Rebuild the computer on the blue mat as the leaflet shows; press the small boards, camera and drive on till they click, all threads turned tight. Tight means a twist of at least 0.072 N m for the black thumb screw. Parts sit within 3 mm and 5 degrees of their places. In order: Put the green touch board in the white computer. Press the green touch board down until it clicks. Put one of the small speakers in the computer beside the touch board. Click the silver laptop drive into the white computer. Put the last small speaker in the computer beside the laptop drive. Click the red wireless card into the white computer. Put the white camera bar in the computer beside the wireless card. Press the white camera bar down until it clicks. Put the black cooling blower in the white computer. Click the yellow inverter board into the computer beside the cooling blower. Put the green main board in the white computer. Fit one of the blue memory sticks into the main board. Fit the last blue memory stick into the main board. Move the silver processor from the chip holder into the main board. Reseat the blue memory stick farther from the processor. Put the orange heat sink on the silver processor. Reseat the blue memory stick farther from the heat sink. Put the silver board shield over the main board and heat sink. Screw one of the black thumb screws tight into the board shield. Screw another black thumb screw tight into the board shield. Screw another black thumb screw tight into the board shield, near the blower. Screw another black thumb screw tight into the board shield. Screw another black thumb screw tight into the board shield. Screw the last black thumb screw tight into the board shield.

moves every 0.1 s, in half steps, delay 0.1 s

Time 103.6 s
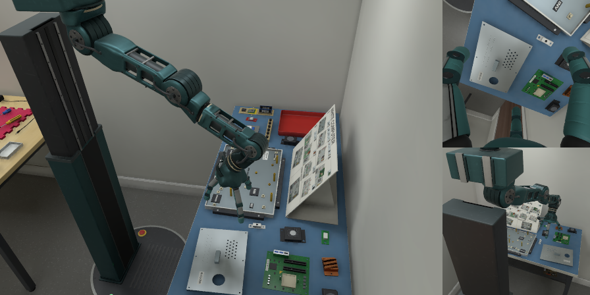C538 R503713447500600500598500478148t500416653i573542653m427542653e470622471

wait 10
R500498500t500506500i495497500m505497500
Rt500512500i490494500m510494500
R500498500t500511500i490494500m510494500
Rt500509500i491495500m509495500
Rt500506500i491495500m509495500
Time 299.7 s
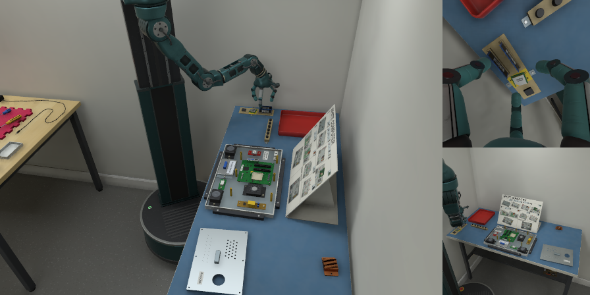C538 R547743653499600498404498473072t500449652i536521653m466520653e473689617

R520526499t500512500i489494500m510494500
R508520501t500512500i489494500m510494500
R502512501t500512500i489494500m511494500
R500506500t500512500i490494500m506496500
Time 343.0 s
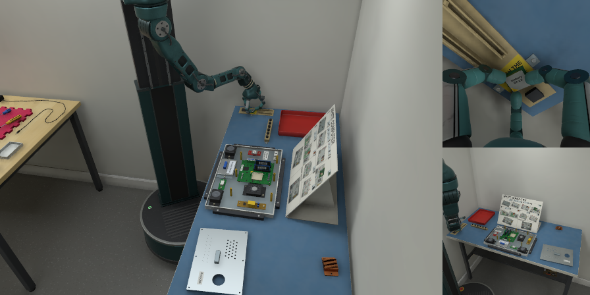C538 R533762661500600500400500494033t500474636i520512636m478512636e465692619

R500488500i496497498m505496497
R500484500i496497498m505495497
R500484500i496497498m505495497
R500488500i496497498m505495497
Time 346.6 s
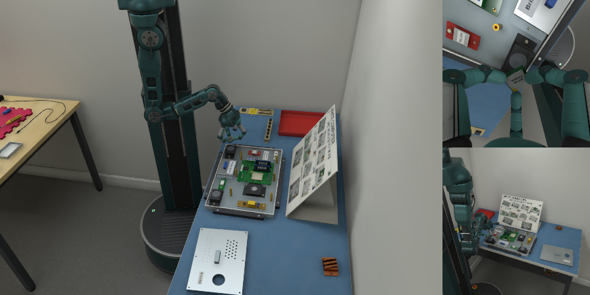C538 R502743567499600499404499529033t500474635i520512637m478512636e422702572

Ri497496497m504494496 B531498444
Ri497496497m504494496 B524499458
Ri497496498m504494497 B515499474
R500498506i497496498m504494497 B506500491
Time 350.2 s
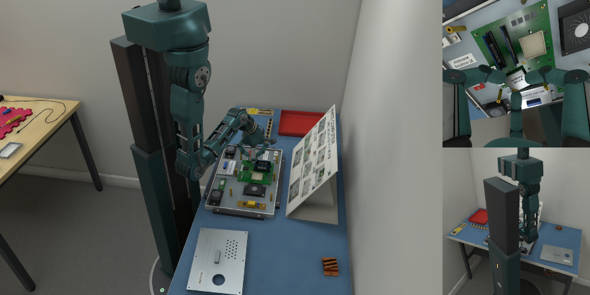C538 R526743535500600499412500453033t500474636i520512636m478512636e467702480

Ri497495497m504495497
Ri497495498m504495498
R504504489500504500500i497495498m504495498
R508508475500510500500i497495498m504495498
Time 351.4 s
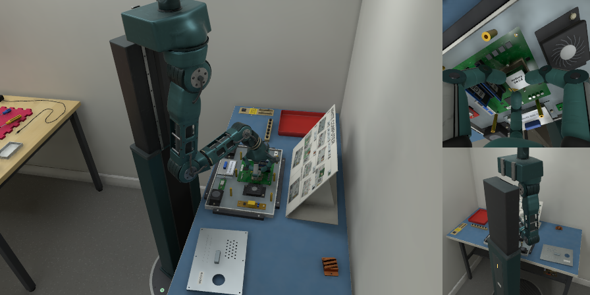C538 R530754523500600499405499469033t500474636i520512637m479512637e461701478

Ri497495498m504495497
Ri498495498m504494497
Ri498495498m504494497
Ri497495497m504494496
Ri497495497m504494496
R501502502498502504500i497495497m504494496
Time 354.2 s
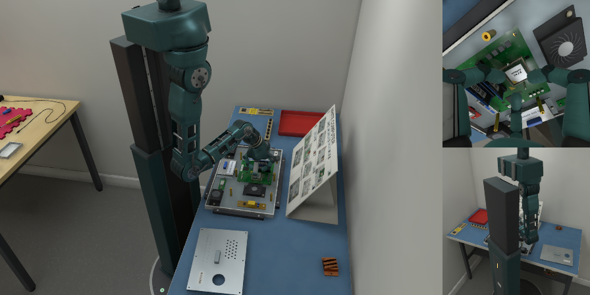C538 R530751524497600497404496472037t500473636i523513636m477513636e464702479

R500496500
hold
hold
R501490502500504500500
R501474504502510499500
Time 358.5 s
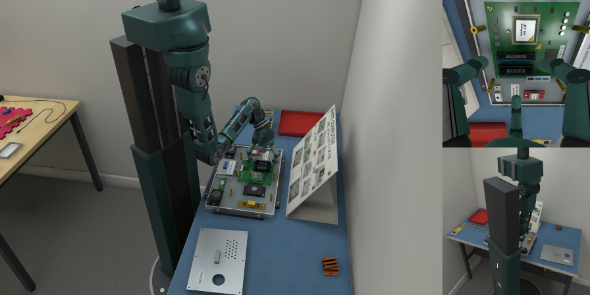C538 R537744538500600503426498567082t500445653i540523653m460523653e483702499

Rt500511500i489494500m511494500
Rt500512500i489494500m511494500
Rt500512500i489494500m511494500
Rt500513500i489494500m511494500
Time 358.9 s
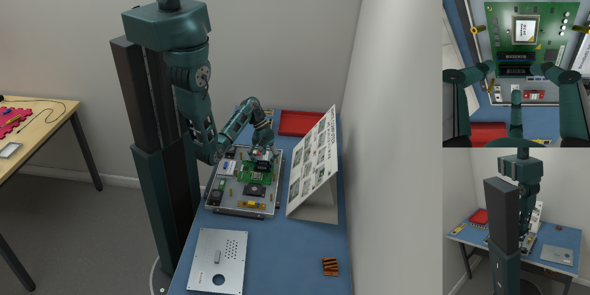C538 R537744538500600503426498567055t500457653i528516653m472516653e483702498

Rt500513500i489494500m511494500
Rt500513500i495497500m505497500
Rt500513500i495497500m505497500
Rt500502499i496498499m504498499
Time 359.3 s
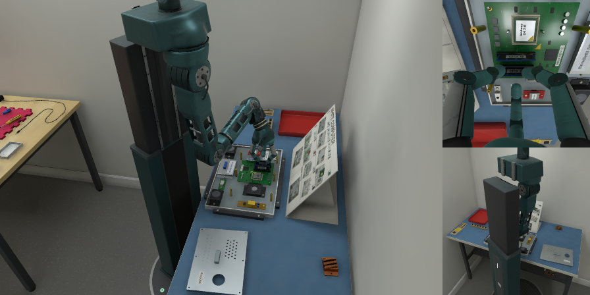C538 R537744538500600503426498567026t500473653i516509653m484509653e483702498

Rt500504498i492495497m509495497
Rt500505500i499500500m501499500
Rt500505500i498499499m502499499
Rt500500501i503502501m497502501
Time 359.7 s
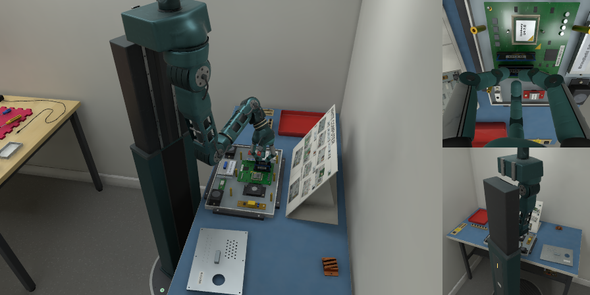C538 R537744538500600503426498567013t500480652i511506651m490506651e483702498

Rt500500499
Rt500502500
hold
hold
hold
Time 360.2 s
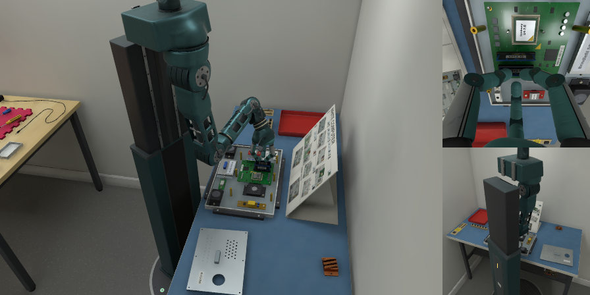C538 R537744538500600503426498567015t500484652i513508652m487508652e483702498

hold
R500512500502500499500
R500522500
R500526500
R501520502t500502500i498499500m502499500
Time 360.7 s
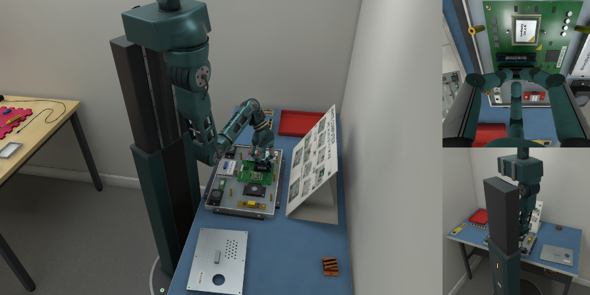C538 R537746538501600503426498567014t500485652i513508652m487508652e482702498

R500516500t500505500i496498500m504498500
R500510500
R500506500t500505500i496498500m504498500
Rt500499500i496498500m499500500
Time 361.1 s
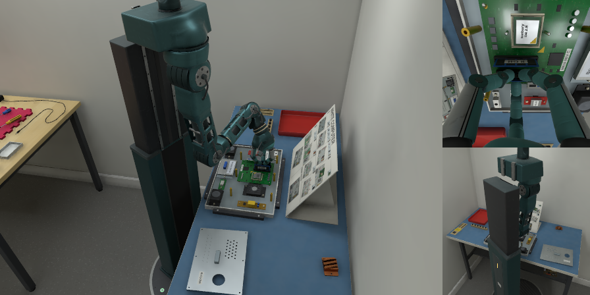C538 R537750538501600503426498567008t500488652i511506652m489506652e482702497

Rt500499500i496498500
Ri495497500
Rt500501500i498499499m502499499
Rt500513493i485491489m517490490
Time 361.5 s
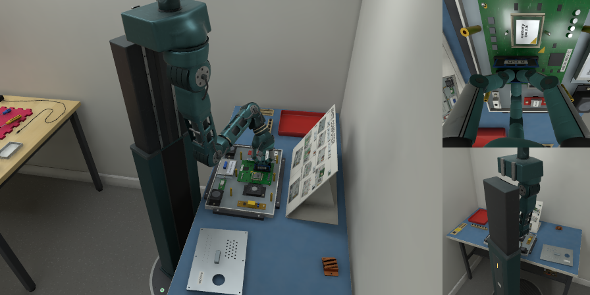C538 R537750538501600503426498567007t500488653i508504653m488507653e482702497

Rt500524485i472484475m531482476
Rt500530478i465480463m538478464
Rt500527480i466480465
Rm536479465
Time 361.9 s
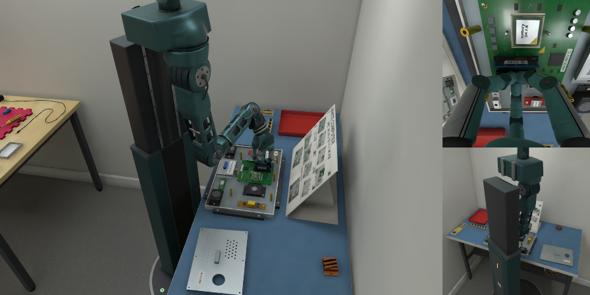C538 R537750538501600503426498567000t500494650i505503651m490505652e482702497

Rm536479466
R502498499
R502496499
R500496500
R500496500
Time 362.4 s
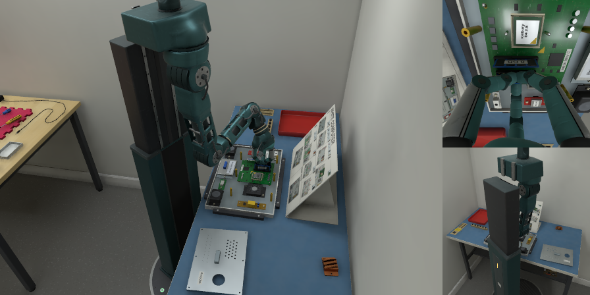C538 R537750538501600503426498567000t500494650i505503651m491505651e482702497

hold
hold
hold
R500502500
R500506500
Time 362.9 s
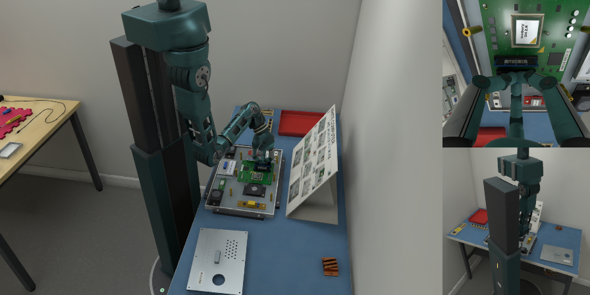C538 R537749538501600503426498567000t500494650i505503651m491505651e482702497

R500508500
R500508500
hold
Rt500525481i466481466
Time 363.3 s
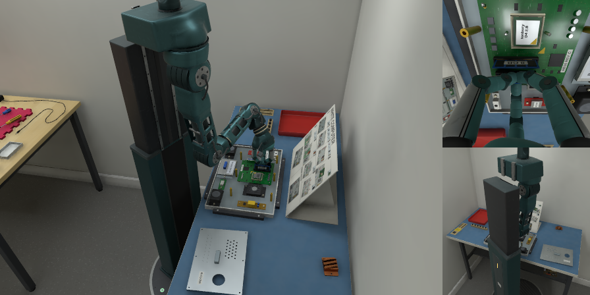C538 R537751538501600503426498567000t500494650i505503651m491505651e482702497

R500500500t500518488i474485477m528484477
R500498500t500504497i492495493m512493492
Rt500493502i506503501m498501500
Rt500492503i508504502m497502501
Rt500492503i508505502m497502501
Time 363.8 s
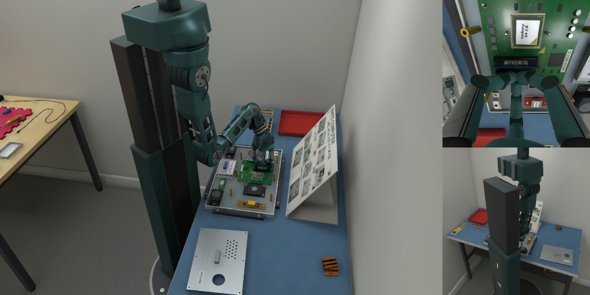C538 R537750538501600503426498567004t500491651i508504651m489506652e482702497

R500498500i507504502
R500494500t500499500i502501500
R500490500
R500484500i498499500
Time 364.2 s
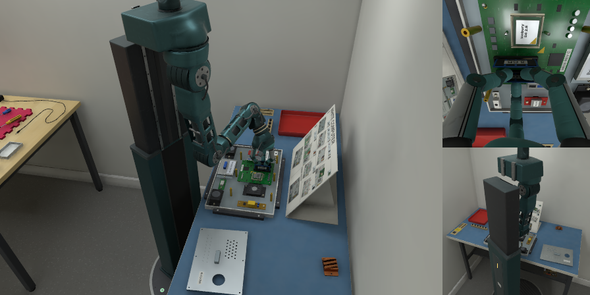C538 R537750538501600503426498567015t500485653i514508653m487508653e482702497

R500480500
R500476500
R500476500
R500484500
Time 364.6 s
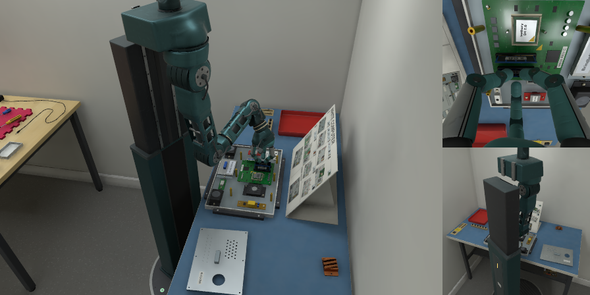C538 R537746538501600503426498567014t500485653i513507653m487508653e482702498

R500494500
hold
hold
R507480487t500497500i502501500m498501500
R516458469497502500500t500492500i507504500m493504500
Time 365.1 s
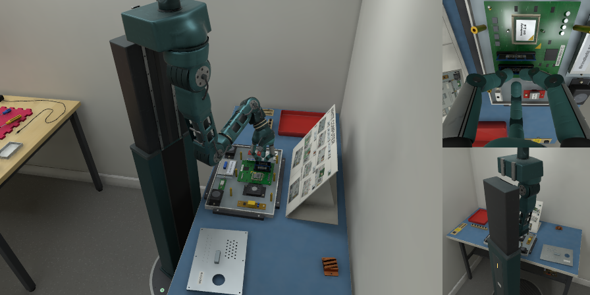C538 R537744538501600503426498567014t500485653i513507653m487508653e483702498

R529446446497504500500t500487500i512507500m489506500
R538444429497504500500t500484500i515509500m485508500
R542442418496506498500t500484500i515509500m485508500
R545442415496506498500
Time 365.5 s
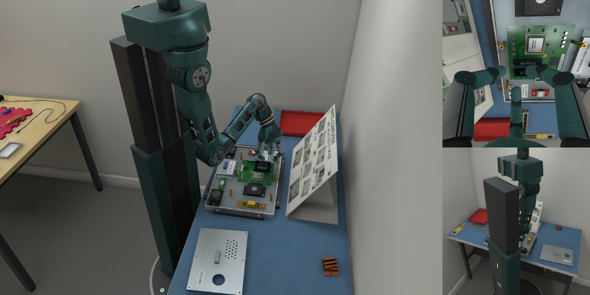C538 R543733526501600502428499569042t500470653i525514653m475514653e484702497

R546440414496506498500
R545440412497506497500
R545440412496506495500
R545442412496506495500
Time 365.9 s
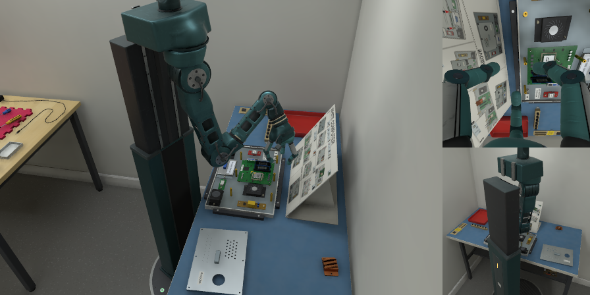C538 R552721508503600500431502572060t500462653i533519653m467519653e489701496

R545442412496506495500
R545442412498506494500
R545444412497506493500
R545444412497504493500
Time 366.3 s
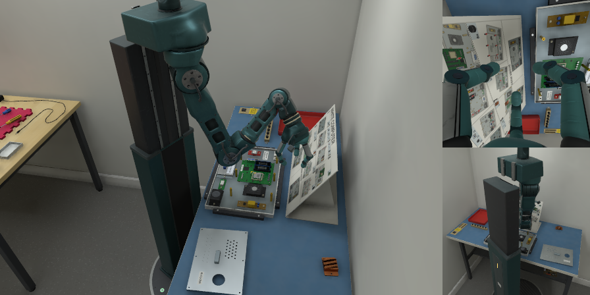C538 R562709490506600499434505575060t500462653i533519653m467519653e499699494

R543442409497506493500
R541444408497506493500
R540448406499508493500
R539454405502510493500
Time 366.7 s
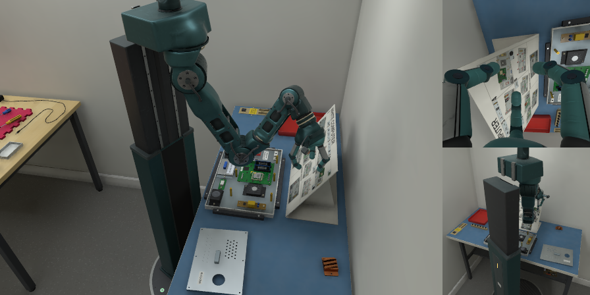C538 R571697472511599497437509577060t500462653i533519653m467519653e511694488

R535468406505512496500
R530486409506512501500
R524514414504512505500
R519540421502512506500
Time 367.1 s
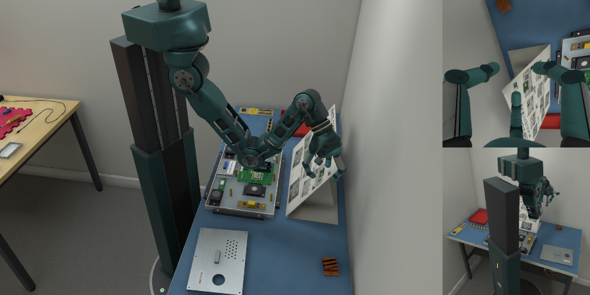C538 R577692453512599500444507582060t500462653i533519653m467519653e521688478

R514568428501510507500
R510584433501510507500
R507596438501510507500
R505600442499508506500
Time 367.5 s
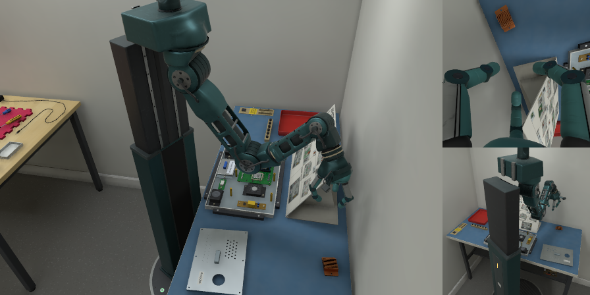C538 R580706438506600501450502586060t500462653i533519653m467519653e519688471

R502602445498506504500
R499604447498506504500
R497604448497506503500
R497604451498504501500
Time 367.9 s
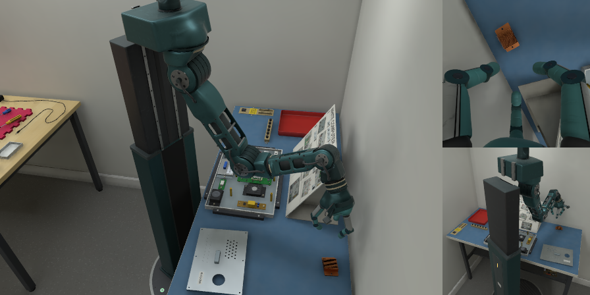C538 R580727426501600501454500589060t500462653i533519653m467519653e515690469

R496600457498504501500
R497592464
R500576477
R498556488497500500500
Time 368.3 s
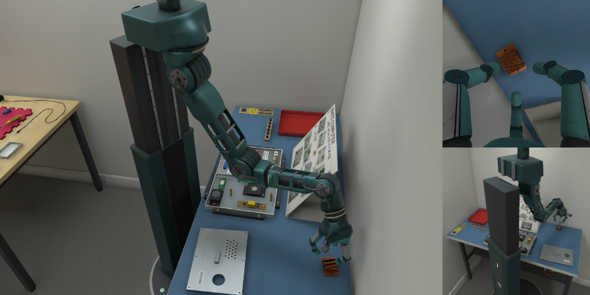C538 R580746417500600501456499590060t500462653i533519653m467519653e514690465

R500532497
hold
R501502502
hold
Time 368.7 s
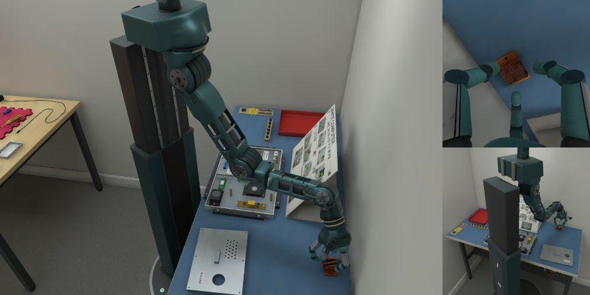C538 R580752416500600500456500590060t500462653i533519653m467519653e515689465

R498502501
R498512501
R497524500
R497528500
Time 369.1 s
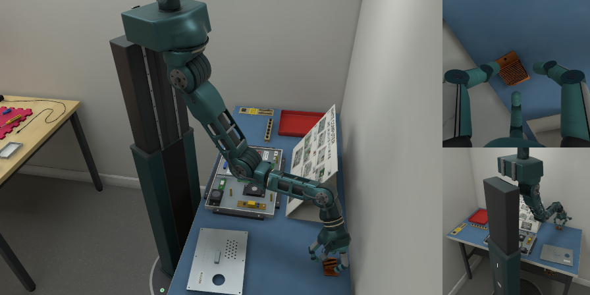C538 R579754417500600500456500590060t500462653i533519653m467519653e514689465

R500524500500502500500t500503500i497498500m502499500
R500518500t500505500i495497500m504497500
R500512500t500505500
R500506500t500505500i495497500m504497500
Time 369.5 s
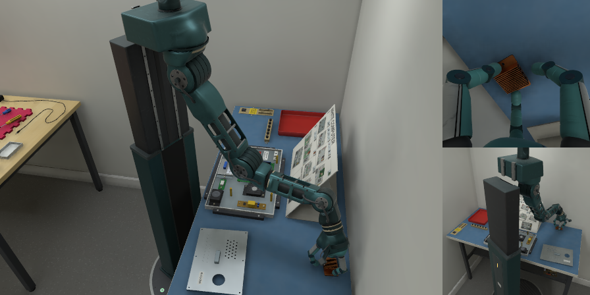C538 R579758417500600500457500590053t500465653i530517653m469518652e515689465

Rt500505500i495497500m504497500
Rt500505500i495497500m504498500
Rt500500499i495497500m504498500
Rt500499500i495497500m500500499
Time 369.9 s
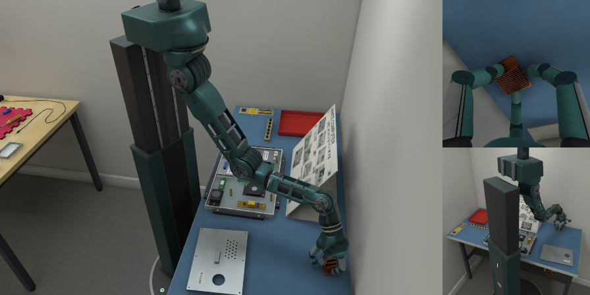C538 R579759417500600500457500590044t500469653i524514653m473516653e515689465

Ri495497500
Ri495497500m499500500
Ri495497500
Ri495497500
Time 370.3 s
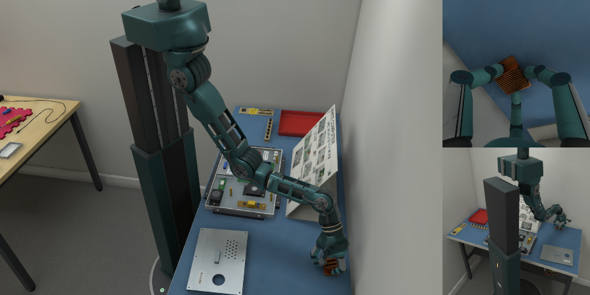C538 R579759417500600500457500590041t500468653i519511653m472516652e515689465

Rt500502499i498499499
Rt500510497i489494494m511494496
Rt500518494i481489488m520488491
R500498500t500518493i479488487m522487490
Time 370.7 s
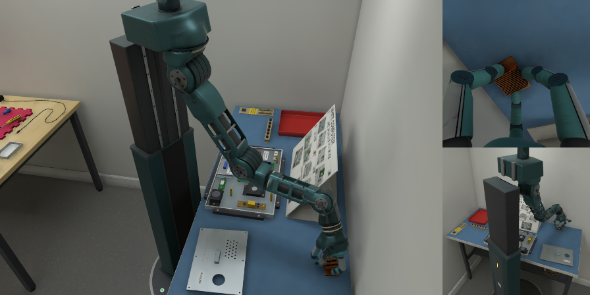C538 R579759417500600500457500590036t500470652i516509652m473515652e515689465

R498482504500498500500
R493466508500496500500i482490489
R480460523500490500500t500517493i486492492
R465464543500482500500
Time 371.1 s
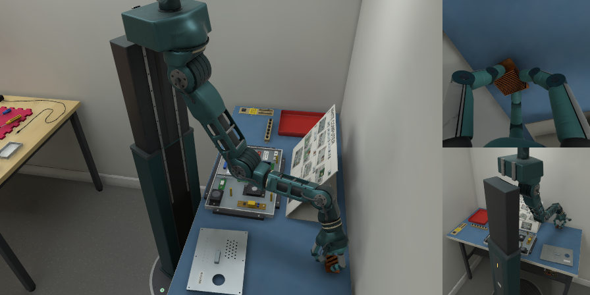C538 R578754418500600500455500589032t500471652i512507650m474515652e514690466

R447470565500474500500t500519492i484491490m523486488
R439470577500470500500t500521491i482490488m526484486
R432474585501466502500m526484486
R432474588501464502500
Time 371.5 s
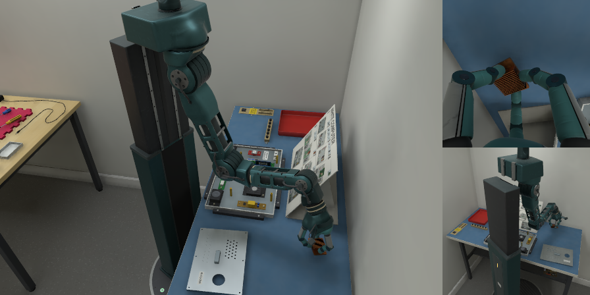C538 R568748431500600499439501580031t500471652i512507650m474515652e500698474

R432478588501464502500i482490489m525484486
R432480591501466502500m525484486
R436482593501466502500i483490489m525484486
R440484597501466502500m525484486
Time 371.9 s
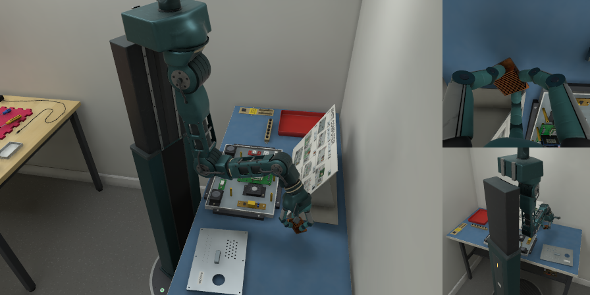C538 R554744450500600499422501562031t500471652i511507650m474515652e483702484

R445488601501464502500m525483486
R452490603502464499500i483491490m525483486
R460494601503462500500m525483486
R466498599503462500500t500521490m525483486
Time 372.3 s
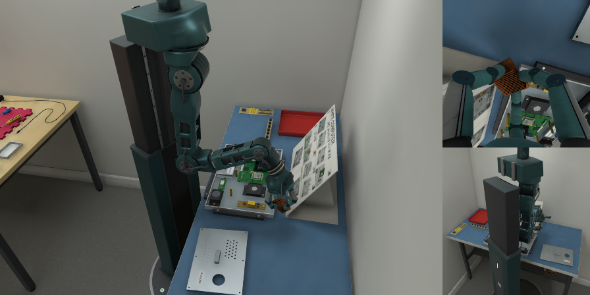C538 R543741470501600499409501540031t500471652i512507650m474515652e466702489

R472500597501462502500m525483486
R474502595503462500500m525483486
R477502596504460502500m525482486
R478504594504460502500m525482486
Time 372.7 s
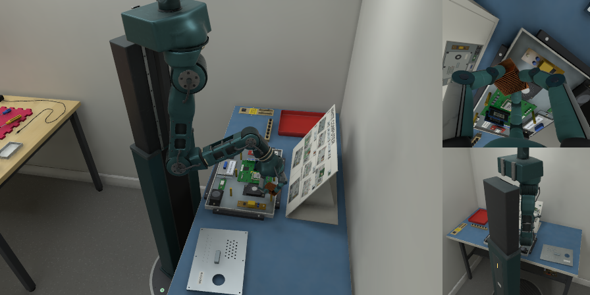C538 R537741490500600499401500514031t500472652i512507650m474515652e456701486

R479506596503462500500i484491490m525482486
R480508596503462500500m525482486
R480508590504464502500m525482486
R483510581504468502500m525482486
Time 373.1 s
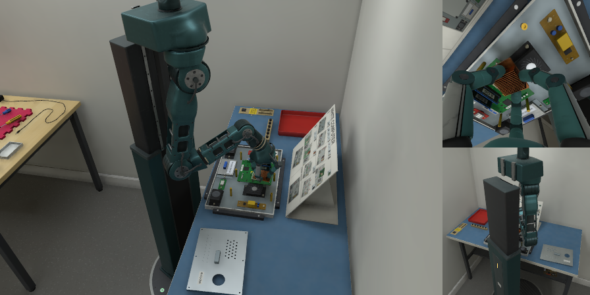C538 R532742509500600500401499486031t500472651i512507650m474515652e456701480

R487518564504476502500i484491491m525481486
R492524545504484502500m525481486
R496520521503492500500i484492491m525481485
R499512508m525481485
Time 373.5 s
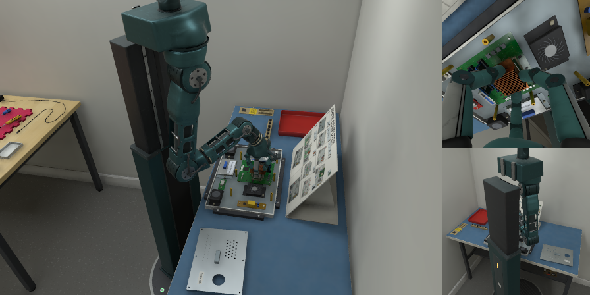C538 R529746520498600501404499471031t500472651i512507650m474515652e460701478

R498506501i484492491m525481485
Ri484492491m525481485
Ri485492491m525481485
R500500500t499521490i485492491m525481485
Ri485492491m525481484
Ri485492491m525480484
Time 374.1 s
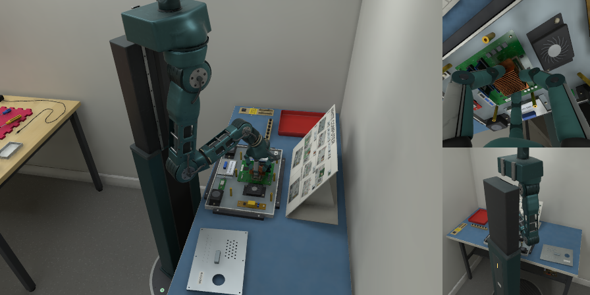C538 R529747521499600502404499471031t500472651i512507650m474515652e460701478

R500500497i485492492m525480485
R499502493500498503500i485492492m525480485
R500506490i485493492m525480485
R499508493498498501500i485493492m525480485
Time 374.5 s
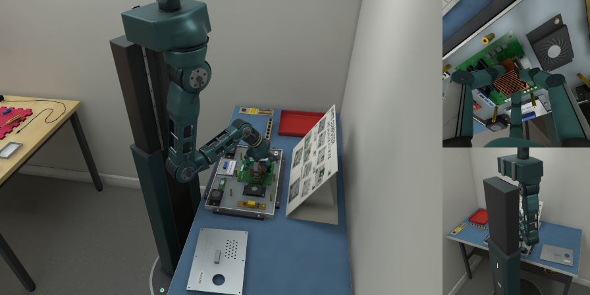C538 R529747520498600501405498470031t500471651i512507651m475515651e460701478

R499510496i486493492m525480485
R499510498i486493492m525480485
R500510500t499521491i486493492m524480485
R500510500t499521491i486493492m524480485
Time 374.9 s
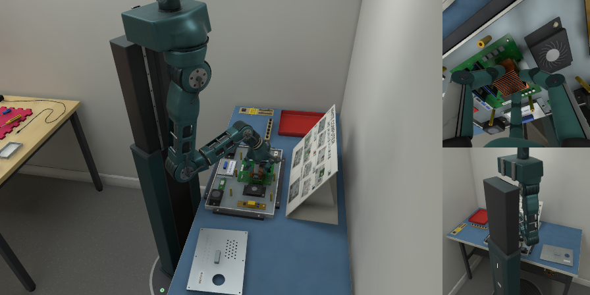C538 R529749519498600501405498469031t500472651i512507651m474515651e459701478

R499512498t499521491i486493492m524480485
R500510500500500500500t499521491i486493493m523481486
R499506498t499521491i486493493m524480486
Rt499521491i486493493m524480486
